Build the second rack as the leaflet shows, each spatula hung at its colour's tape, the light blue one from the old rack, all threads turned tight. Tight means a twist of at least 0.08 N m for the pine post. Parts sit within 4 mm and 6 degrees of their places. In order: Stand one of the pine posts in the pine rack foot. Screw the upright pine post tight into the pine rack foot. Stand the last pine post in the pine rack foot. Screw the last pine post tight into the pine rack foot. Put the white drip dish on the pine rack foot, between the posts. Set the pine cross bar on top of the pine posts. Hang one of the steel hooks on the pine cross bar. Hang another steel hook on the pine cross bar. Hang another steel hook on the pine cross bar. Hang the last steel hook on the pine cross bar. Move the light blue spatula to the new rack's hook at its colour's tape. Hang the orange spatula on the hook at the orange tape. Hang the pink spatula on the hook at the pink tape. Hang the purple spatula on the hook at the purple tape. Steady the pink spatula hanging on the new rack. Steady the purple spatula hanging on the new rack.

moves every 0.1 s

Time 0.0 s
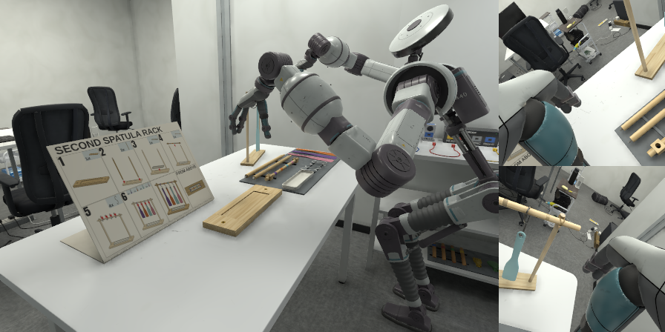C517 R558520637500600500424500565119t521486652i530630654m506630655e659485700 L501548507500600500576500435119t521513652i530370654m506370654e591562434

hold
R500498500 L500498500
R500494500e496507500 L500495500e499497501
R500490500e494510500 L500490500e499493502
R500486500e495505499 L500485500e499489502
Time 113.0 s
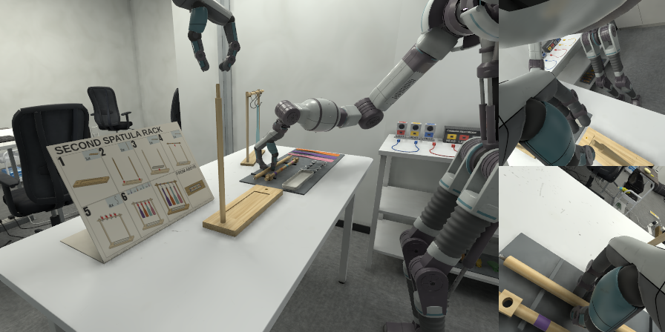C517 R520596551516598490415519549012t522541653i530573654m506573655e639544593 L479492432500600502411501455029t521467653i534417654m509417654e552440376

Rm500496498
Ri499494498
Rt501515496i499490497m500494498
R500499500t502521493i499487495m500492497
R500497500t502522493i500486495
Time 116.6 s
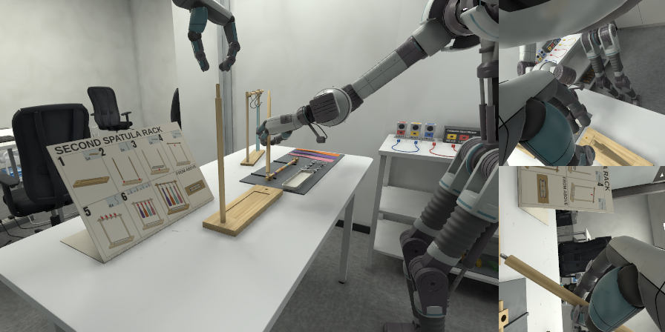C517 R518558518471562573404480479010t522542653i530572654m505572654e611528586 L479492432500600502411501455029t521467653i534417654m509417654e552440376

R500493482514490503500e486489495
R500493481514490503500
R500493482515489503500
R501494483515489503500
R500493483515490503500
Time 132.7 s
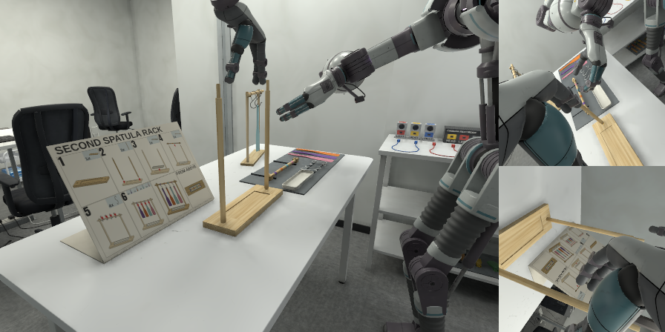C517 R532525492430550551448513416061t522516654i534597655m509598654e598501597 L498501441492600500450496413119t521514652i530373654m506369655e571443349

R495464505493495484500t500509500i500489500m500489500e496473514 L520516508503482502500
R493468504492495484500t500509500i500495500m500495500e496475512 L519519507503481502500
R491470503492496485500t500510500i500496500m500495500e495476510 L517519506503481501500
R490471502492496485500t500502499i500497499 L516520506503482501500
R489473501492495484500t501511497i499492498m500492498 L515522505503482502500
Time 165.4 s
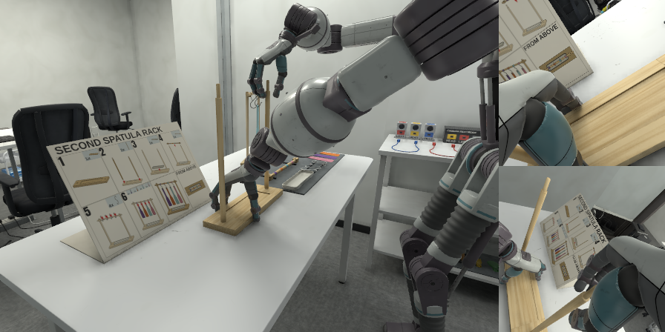C517 R516512496500600501408500461030t522535653i533586654m509585654e592461607 L489599451499600501587502451107t521507653i530378656m506381655e569483358

R498500500498462500500i501500501e510459515
R498500501499465500500i501496501e505457507
R498501502499467500500e502474502 L501506498
R497500502499468500500i500498500
R497500501499468499500 Lt500482503
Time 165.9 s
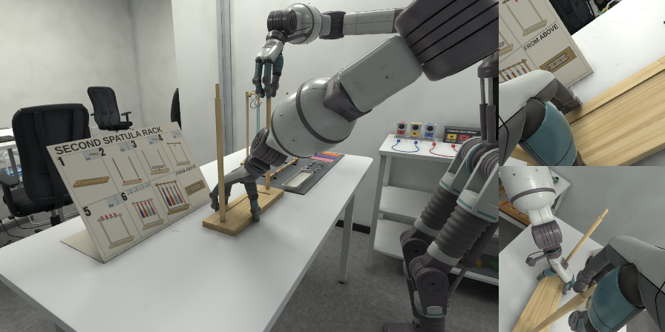C517 R516512496499600501449500414029t521533654i534583655m509583654e594446610 L489599450498600501587502451108t519507653i530378656m506380655e569483358

R498502500499467499500
R498501500499465499500e489523486
R498501500500463499500 Lt502482503i499505501
R497500499500460500500 L500505498
R498501498500455500500e476514462
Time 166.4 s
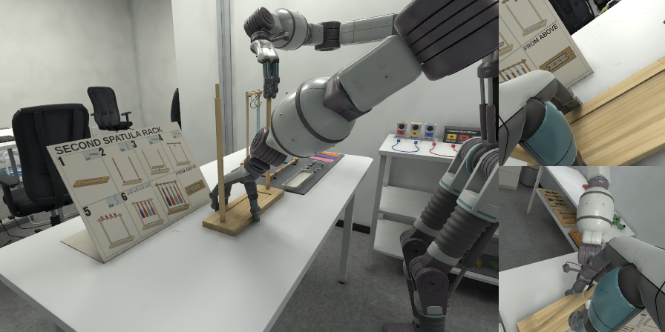C517 R516512496499600499515499401029t521533654i534582655m509583654e588459602 L489599450499600501587502451108t519507653i530378656m506381655e569483358

R498501499501450500500
R498500498501448500500e471500447 Lt503482503
R498502498501451499500
R498501498502459499500e479493455
R499501499502472499500
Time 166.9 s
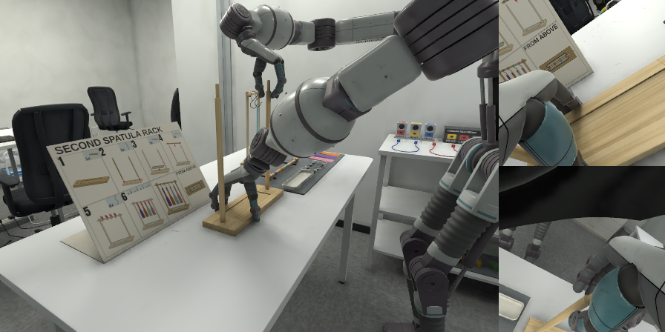C517 R515512496500600499584500446029t521533654i534582655m509583654e575460578 L489599450499600501587502450108t521507653i530378656m506381655e569483358

R499500500502486499500
hold
hold
hold
L501505499
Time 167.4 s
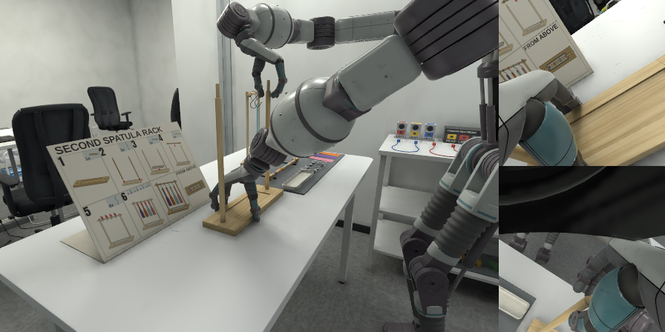C517 R515512496500600500588500452029t521533654i534582655m509583654e573459574 L489599450499600501587501451108t521507653i530378656m506381655e569483358

R499501499500500500500
hold
hold
R499501500
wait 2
Rt500502500i500498500m500499500
Rt500506500i500494500m500495500
R499501500500501500500
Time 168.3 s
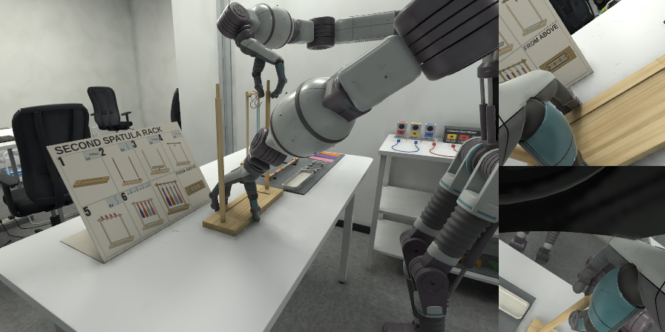C517 R515512496500600500588500452025t521535654i534580655m509581654e573459574 L489599450499600501587501451108t521507653i530378656m506381655e569483358

Rt500506500i500494500m500495500
R499501500500501500500t500505500i500494500m500495500 Lt503481503
Rt500505500i500494500m500495500
Rt500505500i500495500m500495500
R499500500500501500500t500503499i499498499m500499499
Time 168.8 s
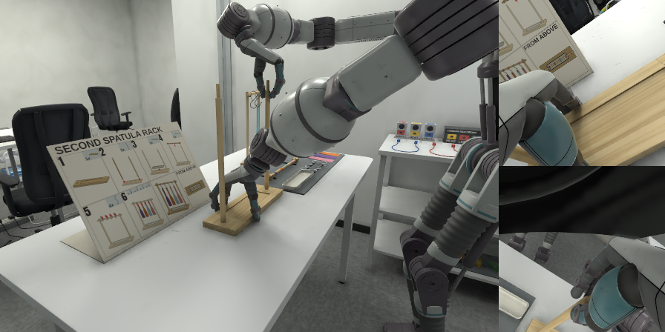C517 R515512496500600500587500451009t522543654i534571655m509574655e574459574 L489599450499600501587501451108t522507653i530378656m506381655e569483358

Rt501509497i499497498m499497498
R499501500500503500500t501514495i499495498m499494497
R499500500500514500500i499496498
R500500500500527500500t501514494i499496498m500492496e511502527 Lt501481503
R500500501500539500500t500515494i499496498m499491496
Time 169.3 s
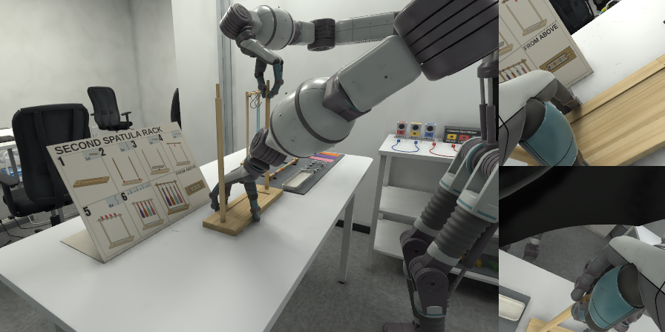C517 R515513496500600501574500433003t523547652i533566653m509574654e576460580 L489599450499600501587501450108t522507653i530378656m506381655e569483358

R500500501499548500500t500517494i499495499m499490496e524500549
R501499501499550500500t501519493i499494498m499489495
R501499501499549500500t501520492e527491547
R500500500499545501500t500519493i499494498m500487495
R500499500499540501500i499495498m500488495
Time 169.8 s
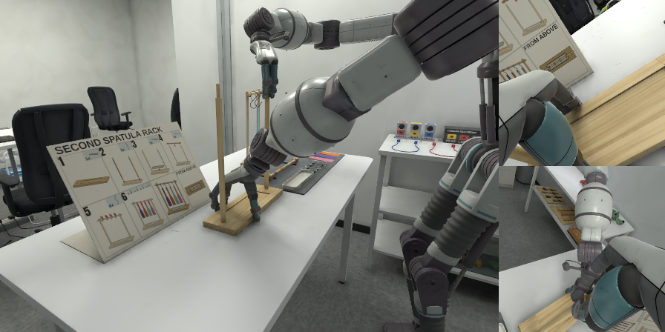C517 R515513496500600501496501400001t523548652i533565652m508574654e588456603 L489599450499600501587501451108t522507653i530377656m506381655e569483358

R500499500499537501500t500518493e517477523 Lt499482502
R500500500499534501500t499517494
R500500500499532500500t499515495i499496499e509472510
R501500500499531500500i499497499m500488496
R501500500500532500500t499514495m500490496e503498504
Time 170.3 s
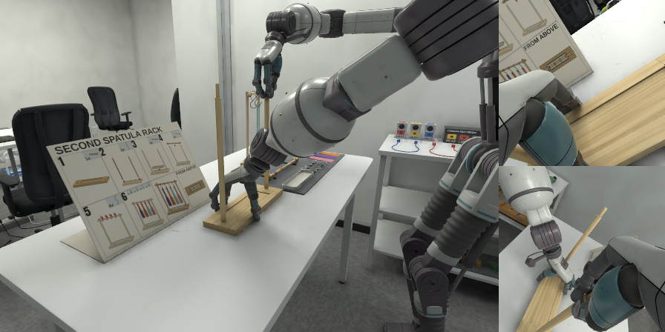C517 R516512496500600500438500422001t523548652i533565653m509575654e594443610 L489599450499600501587501451107t522507653i530377656m506381655e569483358

R500501500501533500500t499512496e500526502
R499501501501535501500t498511496i500498499m499491496e497531497
R499501501501538501500t498510496
R499501501501541500500m499490496
R500501500501544500500t498509497m499489496e480499474 L500506498
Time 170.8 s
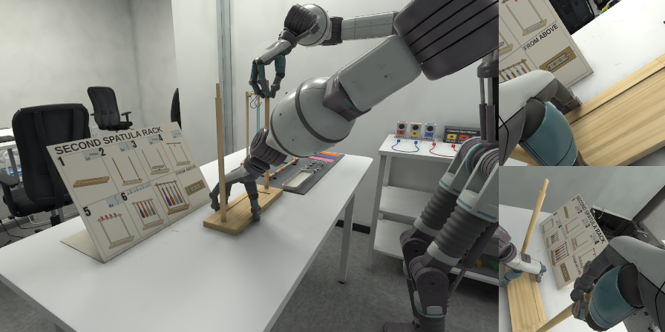C517 R516512495500600499402500478002t523549652i533566653m509576654e591453607 L489599450499600501587501451107t522507653i530377656m506381655e569483358

R499501500502549500500i499497499m499488496 Lt498482503
R499501501502552500500t498510496m500488495e472500456
R499501501502553499500e472501451 L500505498
R499501501502552499500e474484449
R499501501503544499500m499491496e479466454
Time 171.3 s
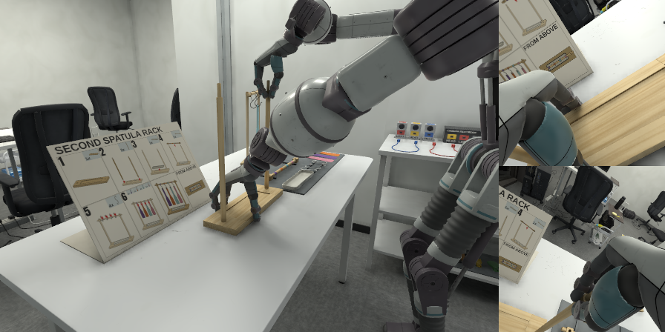C517 R515513494500600497425502566002t523548652i533565653m509575654e578451585 L489599451499600501587501451108t522508653i530378656m506381655e569483358

R500501502503533499500m499489496e486462463 L500505498499500499500
R501500503502518499500
Rt497512496i499497499
R501500503501501500500e499496497
R501501503501501500500
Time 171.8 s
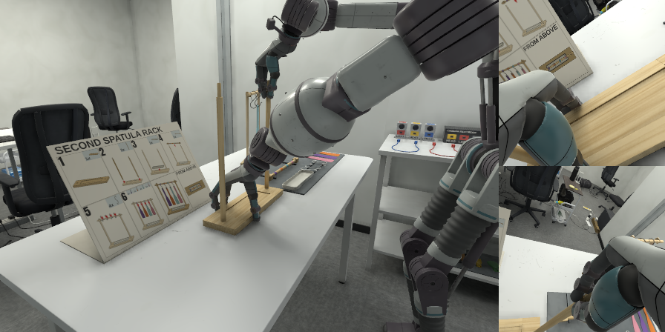C517 R515512494499600499448500585002t522547652i533564653m509574654e574442575 L489599451499600501587501451108t522507653i530377656m506381655e569483358

L501505497
R500500499500500500500
hold
hold
hold
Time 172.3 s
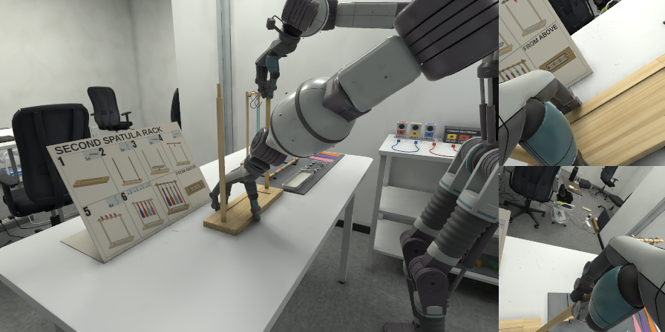C517 R515512494499600499448500586002t522547652i533564653m509574655e574441575 L489599451499600501587501451108t522507653i530378656m506381655e569483358

R500500500500500500500t497511496i499498499
hold
Rm500491496
hold
R500500500
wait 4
R501501502t498506498i500499499m500495498e501494501 Lt497481502
R501501504501499498500t500499500i500499500m500499500e501489501
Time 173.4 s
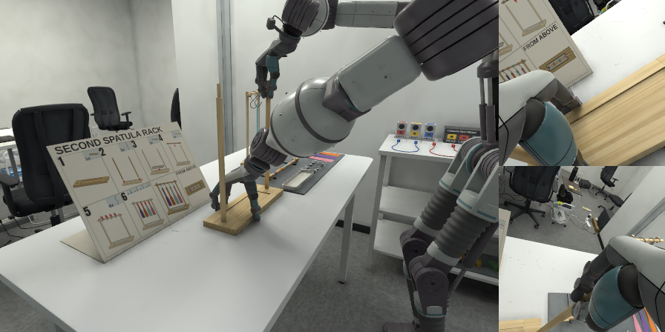C517 R515512494499600499448500586002t522547652i533565653m509574655e574440575 L489599451499600501587501451108t522507653i530377656m506381655e569483358

R501501504i500501500m500501500e501487500
R501501503501497499500e502488501 L500505497
R502501502501487500500t499500500i500502500m500501500e505489510
R501500503500475500500t499499500i500502500m500501500
R501501504500463500500t499495500i500506501m500505500
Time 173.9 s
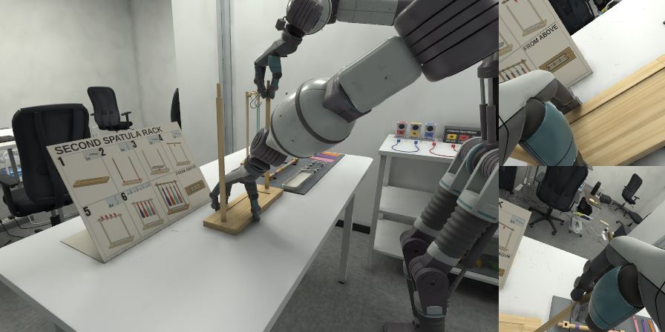C517 R515512494500600500428500569007t522544653i533567653m509576655e576435578 L489599451499600501587502451107t522507653i530377656m506381655e569483358

R501500504500454500500t499489500i500514501m500510499 L500505498
R501500503499450500500t499487500i500517501m500508500
R501500502499449500500t500492500i500515500m500503500
R500501501499451500500t500498500i500504500m500499500e526504542
R499501501499453500500i500498501 Lt500482503
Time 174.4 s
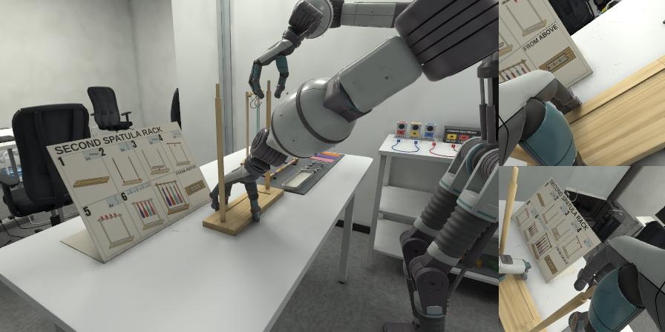C517 R516512495500600501401500486032t521532653i533585654m509584654e588435601 L489599451498600501587502451107t519507653i530377656m506381655e569483357

R499500501498458500500m500499500e519501526
R499501501498464500500e514487515 L500506498
R498500501498467500500e509470503 Lt502481503i500505501
R497499501499469500500e505469497
R497500500499471500500 L500505498
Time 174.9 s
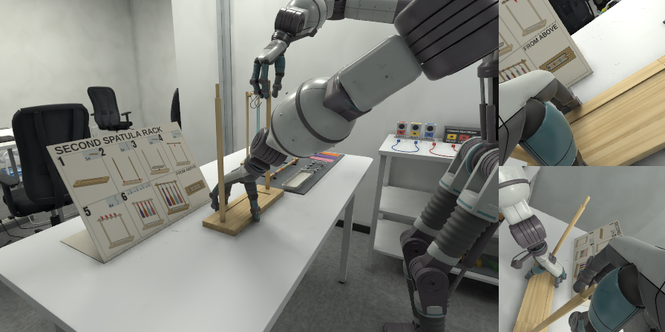C517 R516512496500600501429500429029t521533653i533583655m509583654e594426606 L489599450499600501587502450108t520507653i530377656m506380655e569483358

R497501500499473500500e499517504
R498501501499473500500 L500506499
R498500501499471500500
R498501501500469499500 L500505499
R498501500500468499500e488532490
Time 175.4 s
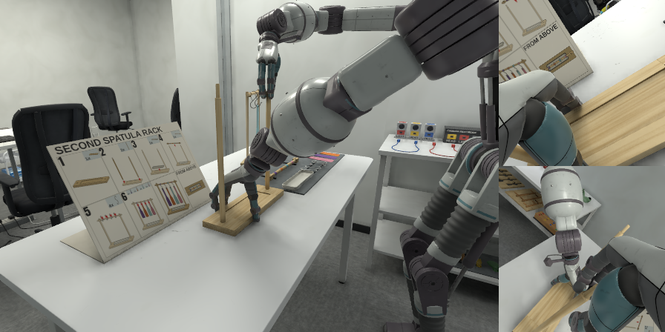C517 R516512496499600500476500403029t521533653i533583655m509583654e592441607 L489599450499600501587502451108t520507653i530377656m506381655e569483358

R497501499500463499500
R498501499500458500500e479526471
R498501499500454500500 Lt502481503i499505501
R498500499501451500500e473511454
R498503498501450499500
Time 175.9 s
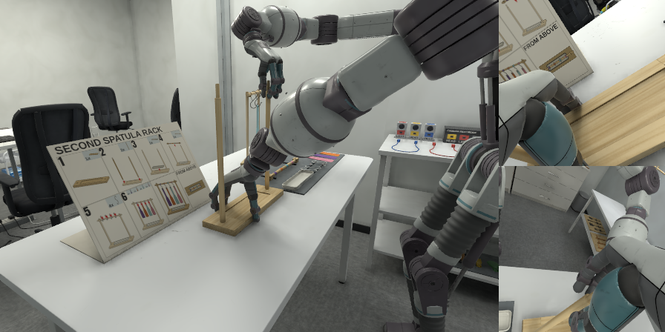C517 R515512496499600499555499417029t521533653i533583655m509583654e581453592 L489599450499600501587501451108t521507653i530377656m506381655e569483358

R498500498502450500500e474499445
R498500498502455500500
R499500498502463500500e484492459
R500502499502476499500
R499500500502489500500
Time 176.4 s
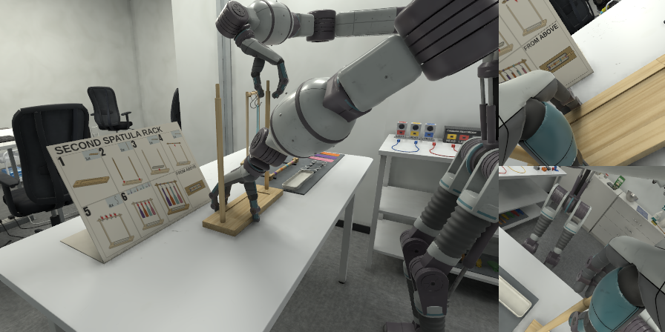C517 R515512495500600498594499467029t521533653i533583655m509583654e572453571 L489599450499600501587502451108t521507653i530377656m506381655e569483358

hold
hold
R499501500t500499500i500498499
Rt500502500i500495499m500496500 L501505499
R499501500501501500500t500503501i500495500m500495500
Rm500495500
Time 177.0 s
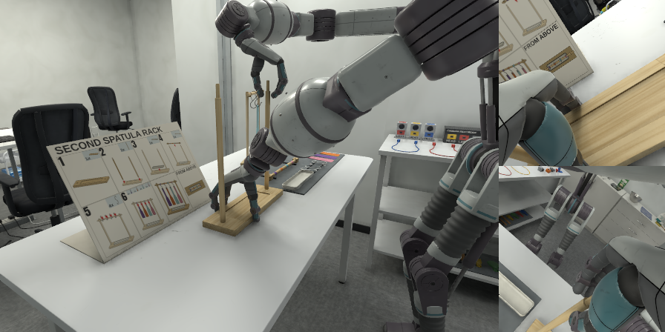C517 R515512496500600500595500467024t521534653i534579654m509580654e572452570 L489599450499600501587502451108t521507653i530377656m506381655e569483358

R499501500500501500500t500504500i500496500m500495500
Rt500506500i500495500m500495500
Rt500506500i500495500m500495500
R499500500500501500500t500505500i500495500m500495500
Rt500505500i500496500m500499500
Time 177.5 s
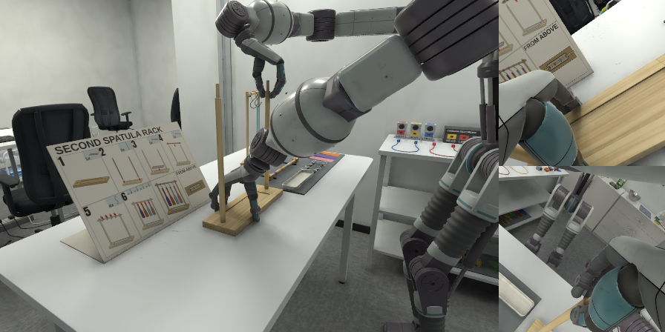C517 R515512496499600500594500466011t522541654i534572655m509573655e572452570 L489599450499600501587502451108t521507653i530377656m506381655e569483358

Rt500504499i500498500m500498499
R499501500500503499500t501513496i499496498m500494497
R499501500500514499500t502519493i498492496m499489495
R500501500500526500500t501514495i499495498m499491496e509502526
R500500501500538500500t500509497i500499500m499492497
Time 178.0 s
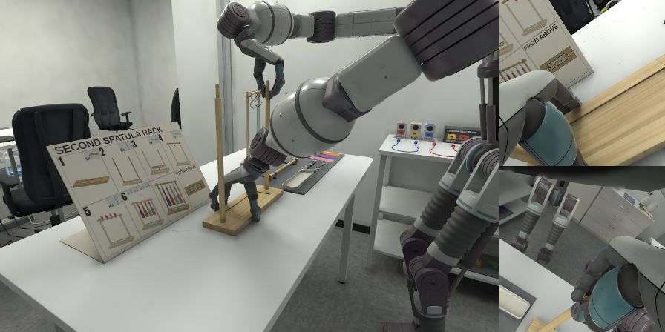C517 R515512496500600500585500448002t523546652i532565652m509573654e574453575 L489599450499600501587502450108t521507653i530377656m506381655e569483358

R500500502500547500500t499512496m499490496e521500550
R500500502499552500500t499514495i500498499
R500500502499552500500m500489495e529491553
R500500501499549501500t499514495i499497499m500488495
R500500501499545501500e525476536
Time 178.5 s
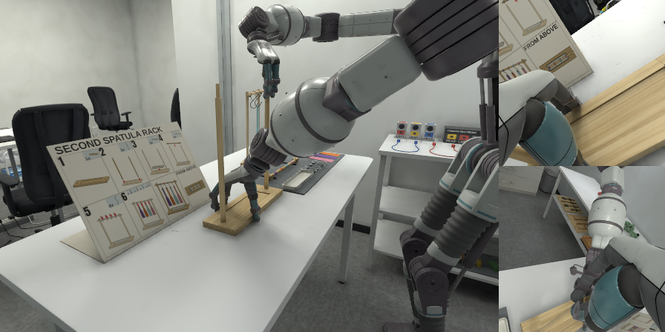C517 R515512496500600502511502401002t523546652i533564652m509573655e586449600 L489599450499600501587501451108t522507653i530377656m506381655e569483358

R501500501498540501500
R501500501498535500500t498514496m499489496e516468518
R501500502499532500500
R500501502500530501500t498512496i500499500m499489496
R501501501500528501500t497510496m500489495
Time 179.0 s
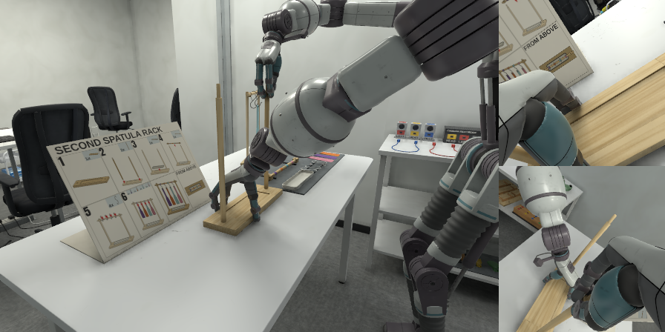C517 R516512496500600500449500414001t523548653i532564653m509574655e593431607 L489599450499600501587501451108t523507653i530377656m506381655e569483358

R501501501500527500500t497507497i500499500m500490496
R500501502500526500500t496506498i500500499m500490496e501486497
R501502502501527499500i500501500m499490496e499512503 Lt498481502i500505501
R501502502501532500500t497506498e496533505
R500502502501536500500e492543501
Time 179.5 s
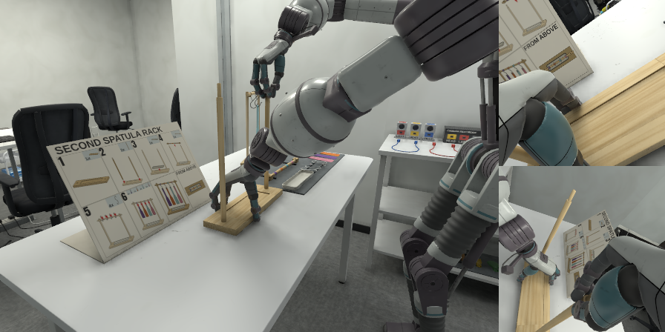C517 R516512495500600500413500451003t523548652i533566653m509576656e593430606 L489599451499600501587501451107t523507653i530377656m506381655e569483358

R499502501501540500500i500499500
R500502501501545500500
R500502500501548500500i500498499m499488495
R500502500502551500500e474501458 L500505498
R500502501502552499500e473492450
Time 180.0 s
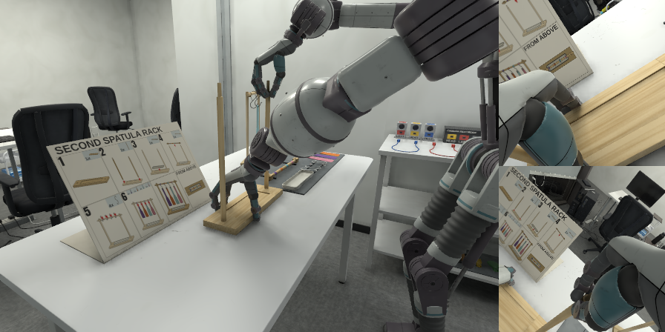C517 R516512495500600498405501532002t523548652i533565653m509575655e583438594 L489599451499600501587502451107t523507653i530377656m506381655e569483358

R500502501502552499500t496506497m500486494
R500502501503552499500t496508497e477502449 Lt497481503
R501502501503553499500t496509497e481483445
R501502501502549499500t496512496i499499500m498487494e487465445
R500501501502541499500e493468455
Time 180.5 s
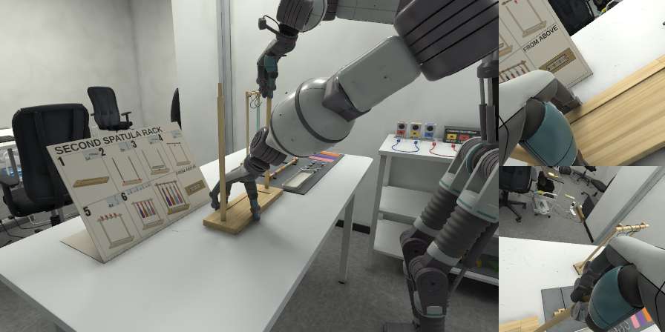C517 R515512495499600498471502596002t523546653i533564652m510573655e573430568 L489599451499600501587502451108t522507653i530377656m506381655e569483358

R501501501502530499500e496479467
R501501502501515499500 L500505497
R501501503501505499500
hold
Rt496511496m500489495
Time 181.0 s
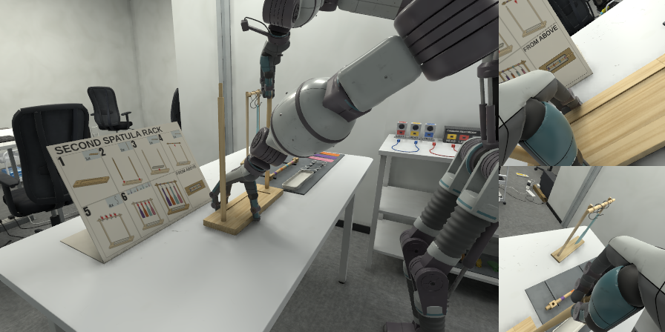C517 R515512495499600499498501600002t523546653i532563652m509572655e572425559 L489599451499600501587502451108t522507653i530377656m506381655e569483358

R500500500500500500500
hold
hold
hold
R501501501t497508497i500501500m499492496
R502502502501499499500t499502499i500501500m500498499
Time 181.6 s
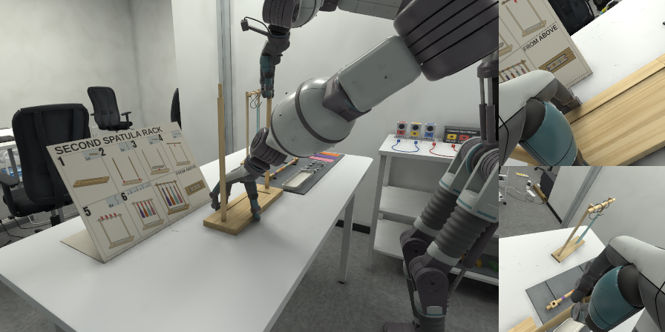C517 R515512495499600499498501600003t523545653i532564652m509572655e572425559 L489599451499600501587502451108t522507653i530377656m506381655e569483358

Rt500499500m500501500 L500505497
R501501501500497499500
R501502501500486499500t499500500i500501500m500502500
R501502501500473500500
R502501501500461500500t499498500i500503500m500504500e510484525 L500505497
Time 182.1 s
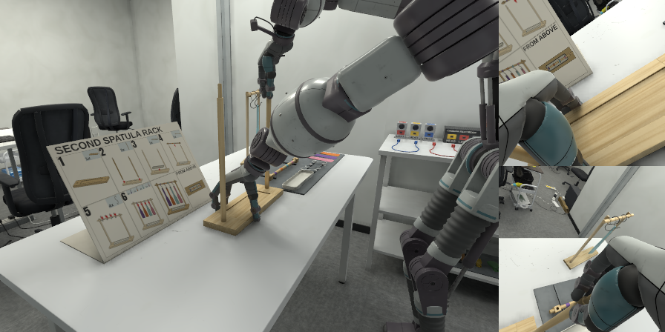C517 R515513495500600499471501596009t524541653i533567653m509575655e573423563 L489599451499600501587502451108t522507653i530377656m506381655e569483358

R502501501500453500500t498494500i500511501m500506500
R501501502500449500500t497490500i500515501m500508500e518485541
R501500502499447501500t498492500i500516501
R500499501499447501500t499497500i501509501e524494550
R501502501499448500500i501501501e524500549
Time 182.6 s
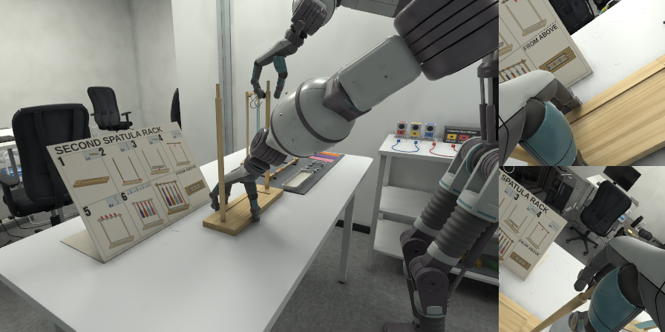C517 R516513495500600501405500532032t521532653i533586654m509583655e582417583 L489599451499600501587501451108t520507653i530377656m506380655e569483358

R500500501499449500500e524503546 L500506498
R499501501498451500500
R499500501498458500500e519505532
R498501502498465500500e514493517
R498500501499468500500
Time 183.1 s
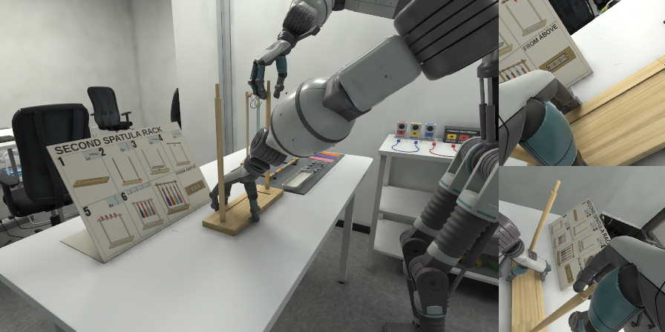C517 R516513496500600501411501455030t521533653i534583655m509583655e592417600 L489599451499600501587501451108t520507653i530377656m506381655e569483358

R498500500499470500500e506498508
R498500500498473500500 Lt501481503
R497500501498474500500
R498501501499474500500e500543516 L500505499
R498501500499473500500e498562517
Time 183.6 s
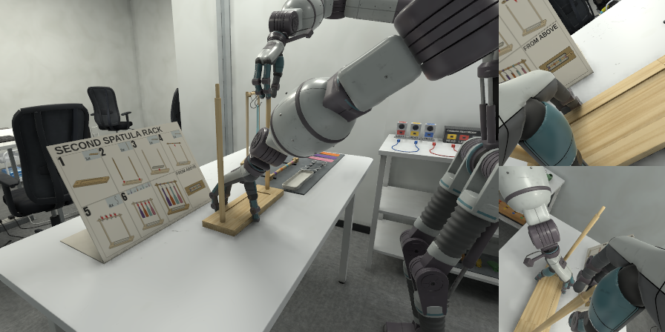C517 R516512496499600500444500417030t521533653i534583655m509583655e594425606 L489599450499600501587501451108t520507653i530377656m506380655e569483358

R498502501500471500500e496567511 Lt502481503
R498502501500469499500
R498500500500467499500
R498500499500462500500
R498502499500458500500e480524471
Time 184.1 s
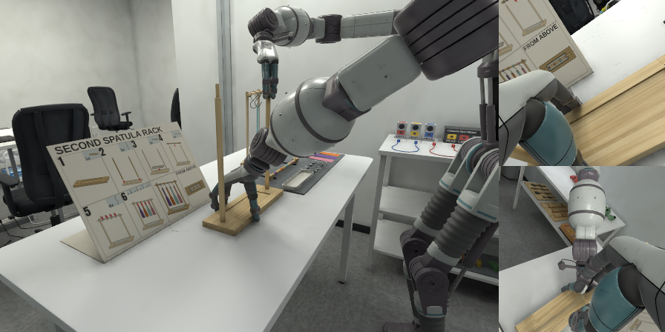C517 R516513496499600500504500400030t521533653i534583655m509583655e589451604 L489599450499600501587501451108t520507653i530377656m506380655e569483358

R498502499500455499500
R497501498501451499500e472509453
R498502498501448499500
R498501498501448500500e473492444
R498500498502454500500 Lt503481503
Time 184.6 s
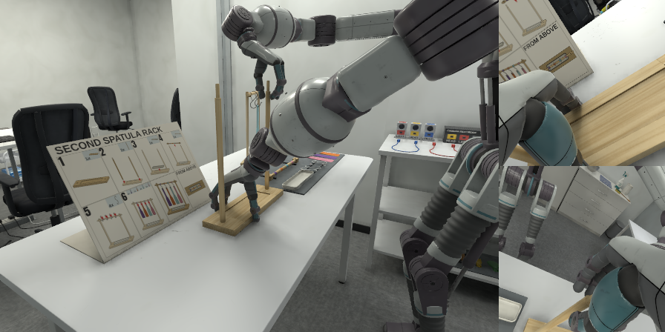C517 R515513496499600498582499442030t521533653i534583655m509583655e576456581 L489599450499600501587501451108t521507653i530377656m506381655e569483358

R498499498502463500500e484488459
R500502499502477499500 L501506499
R499500500502490500500
hold
L501505499
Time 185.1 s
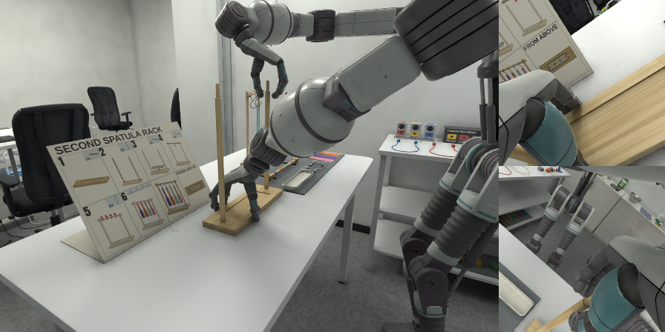C517 R515513496500600499595500468030t521533653i534583655m509583655e572453570 L489599450499600501587501451108t522507653i530377656m506381655e569483358

Rt500501500i500498500m500499500
R499501500t500505500i500495500m500495500 L501505499
Rt500505500i500494500
R500501500500501500500t500505500i500494500m500495500
Rt500504500i500494500m500495500 Lt500481502
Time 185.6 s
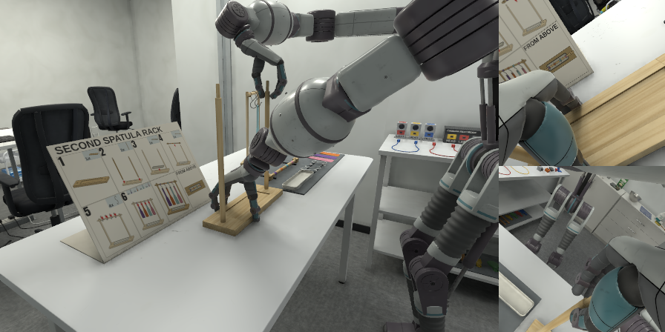C517 R515513496500600499594500467018t521538653i534576655m509577655e572453570 L489599450499600501587501451108t522507653i530377656m506381655e569483358

Rt500504500i500494500m500495500
R499501500500501500500t500504500i500494500m500494500
Rt500501500i500498500m500499500
Rt501508497i499496498m499497498
R499501500500501500500t502516495i498493497m499494497 L501505499
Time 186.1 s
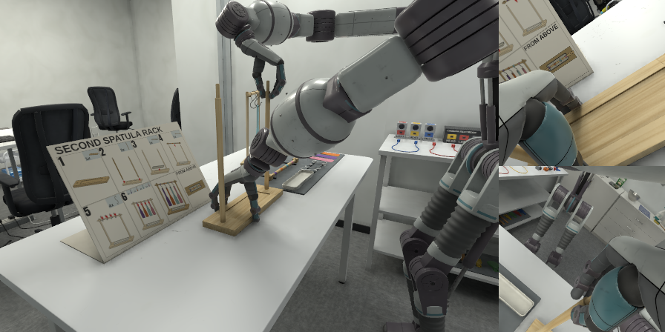C517 R515513496500600500594500466007t521543653i533568654m509573654e572453570 L489599450498600501587502451107t522507653i530377656m506381655e569483357

Rt502520493i498492496m499491495
R499500500500510499500t502521493i499493497m499489495
R500500500500522499500e507501520
R500499502500535500500t501520492i499495498m499487494
R500500502500545500500t500519493e520500547
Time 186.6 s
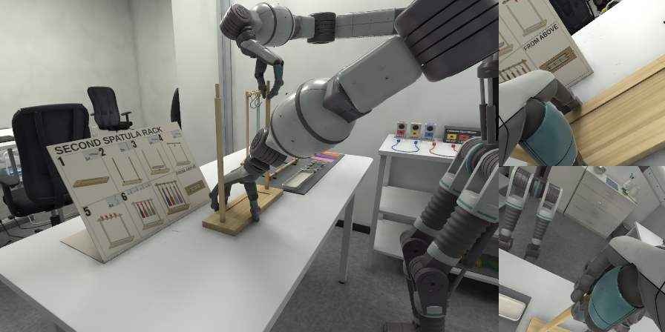C517 R515513496500600501574501432001t523547652i532564652m508573654e575454578 L489599450498600501587502450107t521507653i530377656m506381655e569483357

R501500502500551500500t500518493
R500500501499552500500e528493552
R500500501499549501500t499517494i499496499m500487495
R500500501499546501500e526480539
R501500501498542500500t499515494m500488495 L501506499
